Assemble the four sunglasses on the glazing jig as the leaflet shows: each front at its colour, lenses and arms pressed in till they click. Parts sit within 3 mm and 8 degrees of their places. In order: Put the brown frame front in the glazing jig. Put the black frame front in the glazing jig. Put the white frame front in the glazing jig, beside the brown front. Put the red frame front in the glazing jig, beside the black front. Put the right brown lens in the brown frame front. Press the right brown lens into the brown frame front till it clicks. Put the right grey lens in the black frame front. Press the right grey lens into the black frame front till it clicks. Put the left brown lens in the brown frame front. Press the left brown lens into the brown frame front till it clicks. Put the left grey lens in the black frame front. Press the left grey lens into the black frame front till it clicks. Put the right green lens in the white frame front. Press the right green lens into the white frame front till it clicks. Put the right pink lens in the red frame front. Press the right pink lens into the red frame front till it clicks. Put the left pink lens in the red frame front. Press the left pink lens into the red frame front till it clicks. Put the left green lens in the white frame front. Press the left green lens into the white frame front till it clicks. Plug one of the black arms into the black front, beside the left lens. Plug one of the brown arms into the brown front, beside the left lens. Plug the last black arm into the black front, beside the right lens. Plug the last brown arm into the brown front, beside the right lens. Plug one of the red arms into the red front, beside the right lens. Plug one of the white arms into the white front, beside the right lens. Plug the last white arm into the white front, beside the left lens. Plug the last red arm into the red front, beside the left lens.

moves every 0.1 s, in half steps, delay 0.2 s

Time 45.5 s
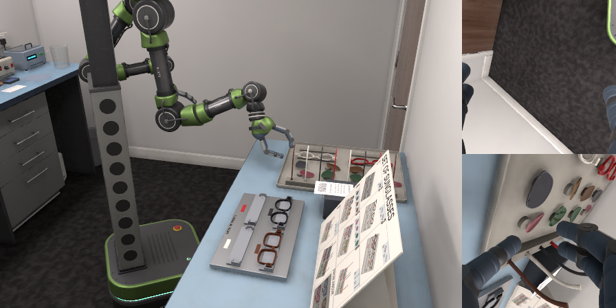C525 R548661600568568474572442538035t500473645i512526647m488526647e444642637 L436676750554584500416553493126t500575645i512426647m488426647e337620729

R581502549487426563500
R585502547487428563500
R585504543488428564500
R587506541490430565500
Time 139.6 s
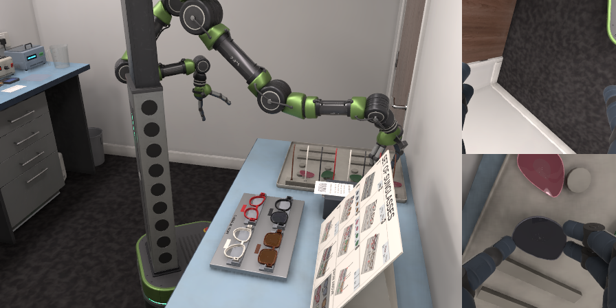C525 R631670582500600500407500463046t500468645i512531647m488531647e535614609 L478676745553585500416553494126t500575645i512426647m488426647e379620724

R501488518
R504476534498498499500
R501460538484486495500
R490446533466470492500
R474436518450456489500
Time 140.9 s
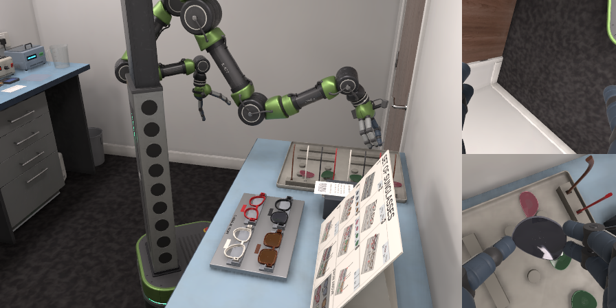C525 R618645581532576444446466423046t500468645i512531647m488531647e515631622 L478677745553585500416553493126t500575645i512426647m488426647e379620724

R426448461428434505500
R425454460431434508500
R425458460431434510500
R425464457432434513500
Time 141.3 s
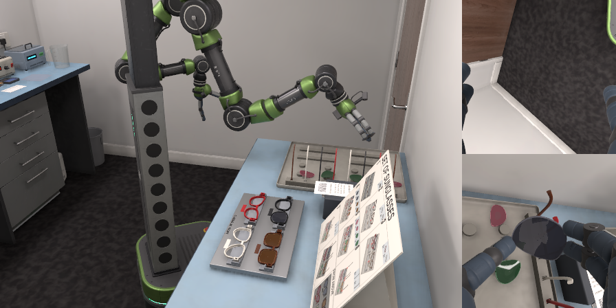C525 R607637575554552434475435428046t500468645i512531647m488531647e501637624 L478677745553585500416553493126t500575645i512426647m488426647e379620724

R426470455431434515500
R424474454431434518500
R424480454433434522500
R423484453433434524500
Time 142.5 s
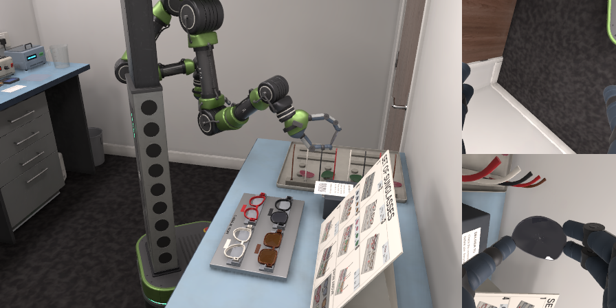C525 R573630553592536486539415537046t500468645i512531647m488531647e482641623 L478676745554584500416553493126t500575645i512426647m488426647e379620724

R428532452448434548500
R431536452448436551500
R431542452451436553500
R434548454453436555500
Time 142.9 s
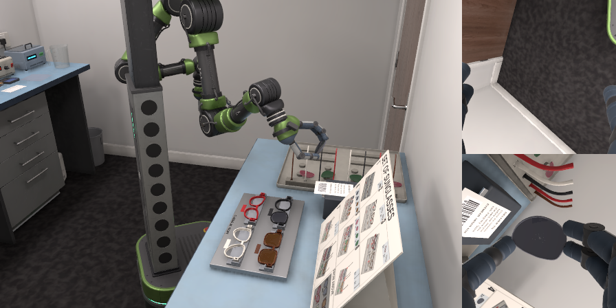C525 R561636545582558505537442573046t500468645i512531647m488531647e484640617 L478676744554584500416553494126t500575645i512426647m488426647e379620724

R436554456455436559500
R439560458456436560500
R441564459460436562500
R444570462461438564500
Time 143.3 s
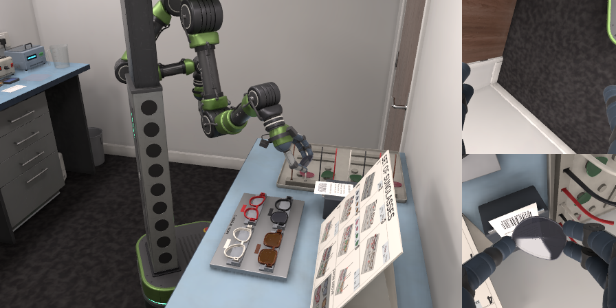C525 R550645538557582512520473594046t500468645i512531647m488531647e486639612 L478676744554584500416553494126t500575645i512426647m488426647e379620724

R448574465464438566500
R456572471468442564500
R464566478473448558500
R475558486480462543500
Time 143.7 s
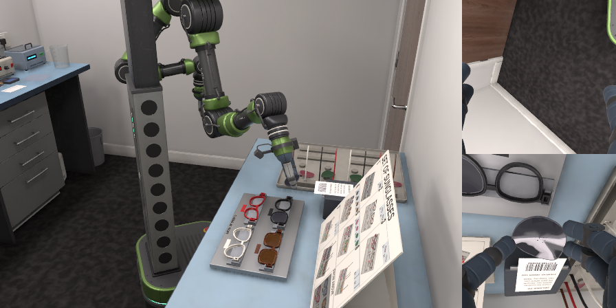C525 R541657532521598508491494599046t500468645i512531647m488531647e487638611 L478676744553584500416553494126t500575645i512426647m488426647e379620724

R486548492488476526500
R492532497
hold
R499504502499500502500
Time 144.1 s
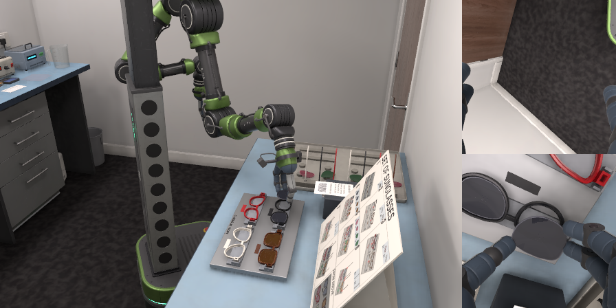C525 R538665529501600501475499597046t500468645i512531647m488531647e487639613 L478676744553585500416553494126t500575645i512426647m488426647e379620724

hold
hold
hold
R499508504
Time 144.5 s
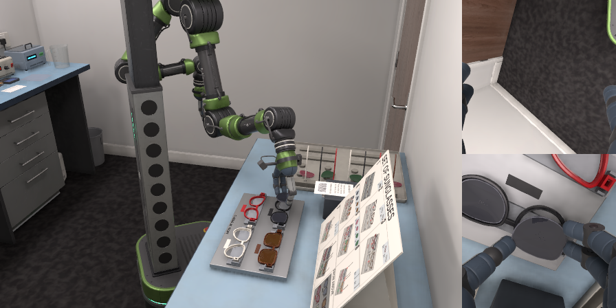C525 R538666529500600501475499597046t500468645i512531647m488531647e487639613 L478676744553584500416553494126t500575645i512426647m488426647e379620724

R499516504498502499500
R499522504
R500520503
hold
R499506502
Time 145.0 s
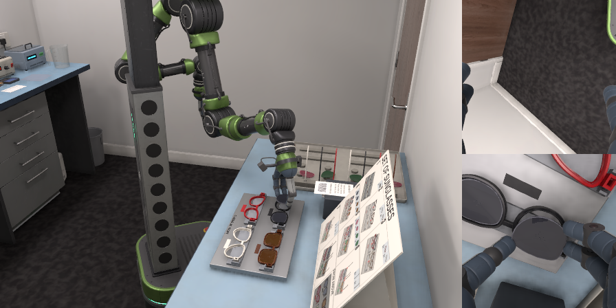C525 R538669530501600500475500597046t500468645i512531647m488531647e487639614 L478676744553584500416553494126t500575645i512426647m488426647e379620724

hold
hold
Rt500502500i500498500m500498500
Rt500501500i500500501m500501500
Rt500498500i500502500m500502500
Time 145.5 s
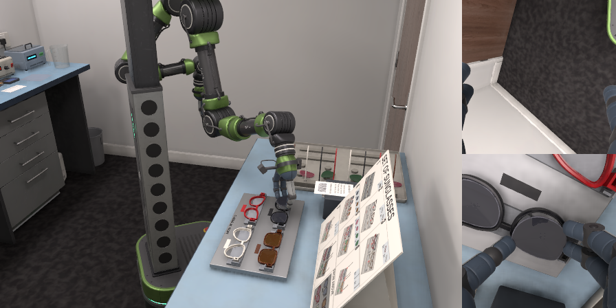C525 R538670530501600500476500597046t500468645i512531647m488531646e486639615 L478676745553584500416553493126t500575645i512426647m488426647e379620724

Rt500497500i500503500m500503500
Rm500503500
hold
hold
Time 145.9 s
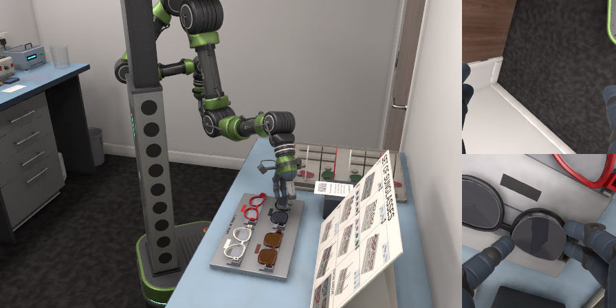C525 R538670530501600500476500597050t500466645i512533647m488532646e486639615 L478676744553584500416553494126t500575645i512426647m488426647e379620724

hold
R499496502
R499492502t500499500
R499490502
hold
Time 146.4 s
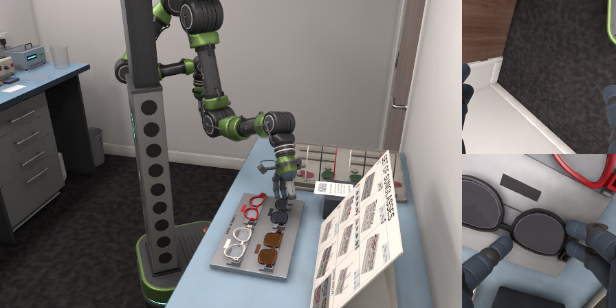C525 R538670530501600500476500597052t500465645i512534647m488534646e486639615 L478676744553584500416553494126t500575645i512426647m488426647e379620724

hold
R499496502
hold
hold
hold
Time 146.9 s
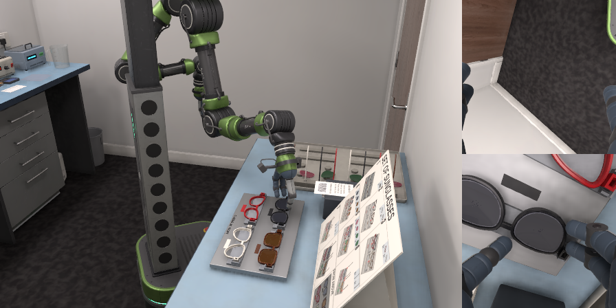C525 R538669530501600500476500597053t500464645i512534647m488534646e487639615 L478676744553584500416553494126t500575645i512426647m488426647e379620724

hold
R500500503
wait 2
R503498487496500499500
R505498471491500498500
R506498459487500497500
R506500456487500497500
R504506468490500497500
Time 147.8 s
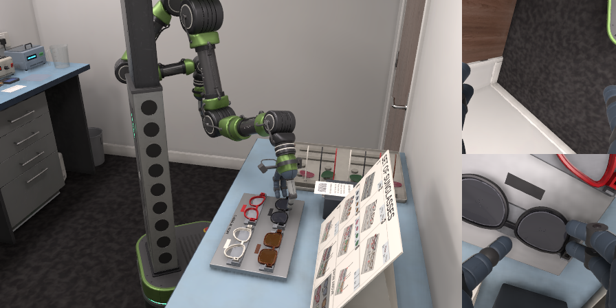C525 R538669527501600497476503597053t500464645i512534647m488534646e487639613 L478676745553584500416553494126t500575645i512426647m488426647e379620724

R503512482
R501518496
R500520500
R499526502
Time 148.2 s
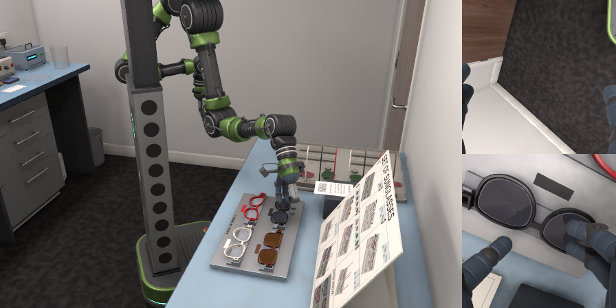C525 R539670522502600492476508597054t500464645i512536646m488534646e488638612 L478676745554584500416553493126t500575645i512426647m488426647e379620724

R500530500
R500530500
R500526500m500501501
R500514500497500500500m500502502
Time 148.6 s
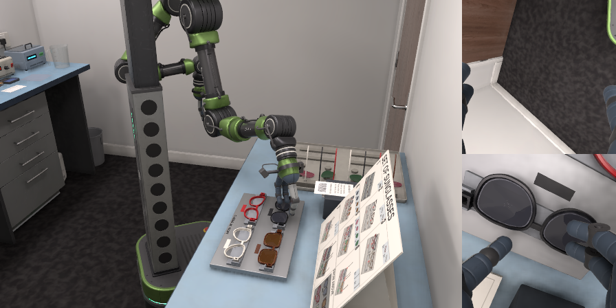C525 R539670522502600493476508597053t500464645i512535646m488534646e488638612 L477677745554584500416554493126t500575645i512426647m488426647e379620724

R500500500
R500498500
Ri500499501
R499500502i500498501
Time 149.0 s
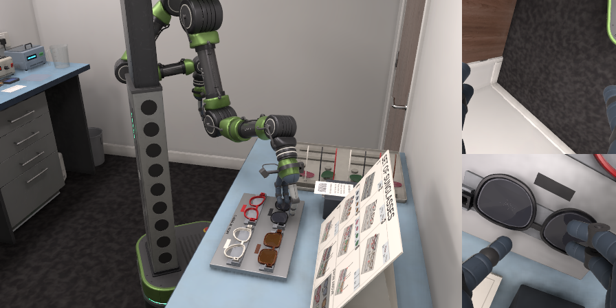C525 R539670522502600493476508597054t500464645i512536647m488535647e488638612 L478677745554584500416553493126t500575645i512426647m488426647e379620724

hold
hold
R499486502t500498500i500499500m500503500
R500468503500500497500i500500501
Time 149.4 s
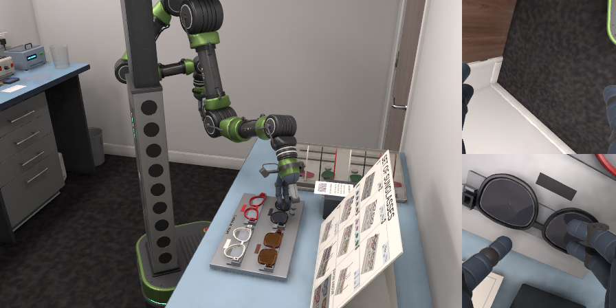C525 R539670522502600492476508597054t500464645i512535647m488535647e488639612 L478676745553584500416553493126t500575645i512426647m488426647e379620724

R502448507505508486500i500501499m500501499
R502434514511520473500
R506422525520534455500
R510412533527546442500
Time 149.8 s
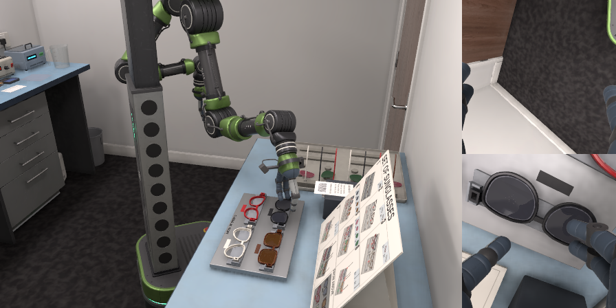C525 R540663522508600494480508598057t500463645i512535647m488537647e488638611 L478676744553585500416553494126t500575645i512426647m488426647e379620724

R515410542534552436500
R519412547540556432500
R523418553542558432500
R526424555544560433500
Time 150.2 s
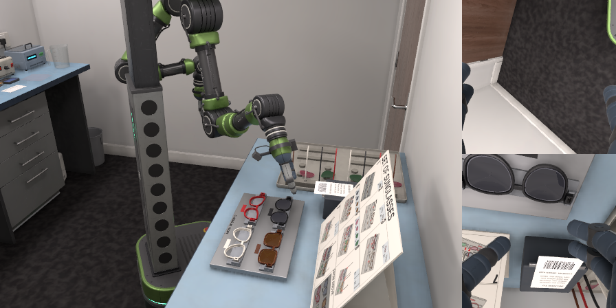C525 R543650529540592503507493600057t500462645i512536646m488537646e486638611 L478676744553584500416553494126t500575645i512426647m488426647e379620724

R528430559546562437500
R529436560548562438500
R531444562551562441500
R531450562552562442500
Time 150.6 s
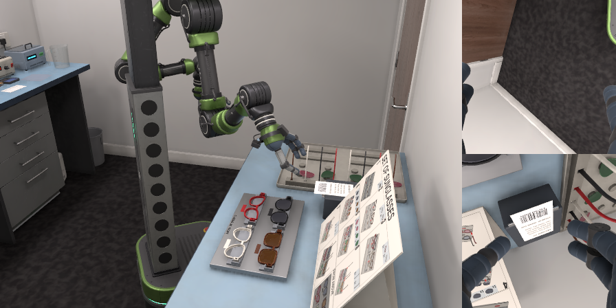C525 R548638538571570504532463587057t500462645i512536646m488537646e482640615 L478676744553584500416553494126t500575645i512426647m488426647e379620724

R532458563554564446500
R533464566557564448500
R534470567558564451500
R534476567559564452500
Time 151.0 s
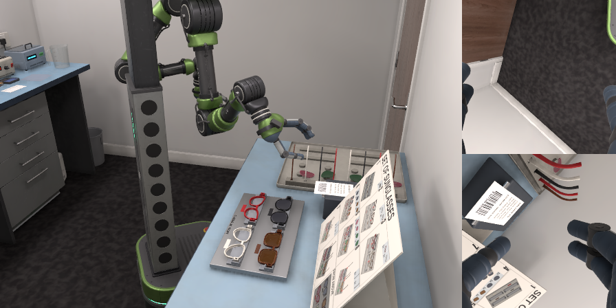C525 R554630547589545492541429557057t500462645i512536646m488537646e478642624 L478676744553584500416553494126t500575645i512426647m488426647e379620724

R536484568561566456500
R537488566563566460500
R537496566566566463500
R537500564567566466500
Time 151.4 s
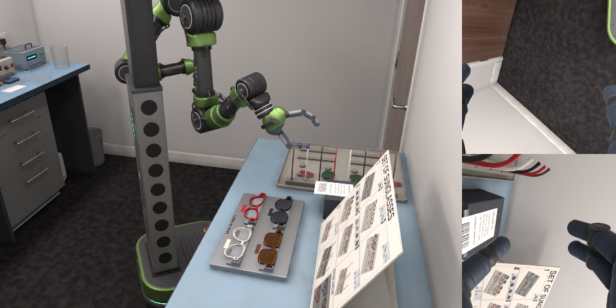C525 R560626558591529471534407515057t500462645i512536646m488537646e473642634 L478676745553584500416553493126t500575645i512426647m488426647e379620724

R537506564567566468500
R537512564569566472500
R538518562570566475500
R538524562571566479500
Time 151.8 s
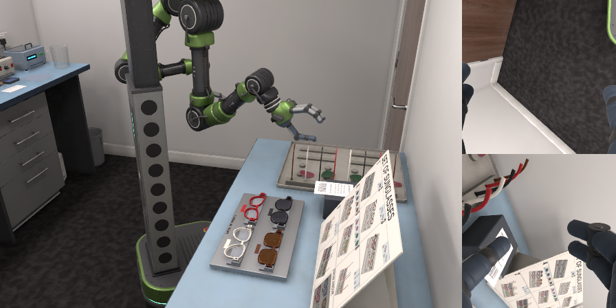C525 R566627567581528449514405471057t500462645i512536646m488537646e469642637 L478676745554584500416553493126t500575645i512426647m488426647e379620724

R539532560572566482500
R539536558574566486500
R537544556574566489500
R537548554576566493500
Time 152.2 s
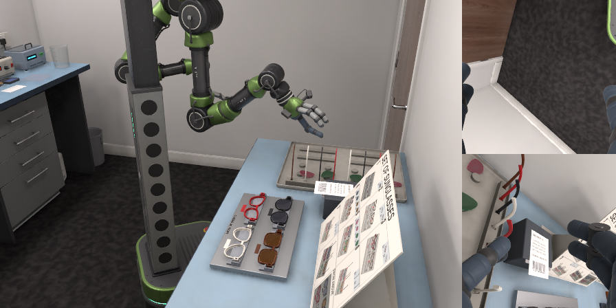C525 R572632576563544436487424436057t500462645i512536646m488537646e472642635 L478676745554584500416553493126t500575645i512426647m488426647e379620724

R537556551575566497500
R536560548576566500500
R534566544576566503500
R534570538576564506500
